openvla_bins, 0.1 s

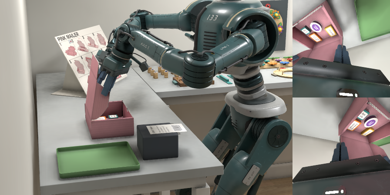R -184 -58 1845, -45 87 -19, 77 27 -58, 2. L -132 -19 1604, -38 87 31, -42 14 -90, 2. Base. Camera 1384, -2 -96 -27

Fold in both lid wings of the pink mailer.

131 129 127 124 139 135 0 130 128 131 129 114 129 0 128 128 128
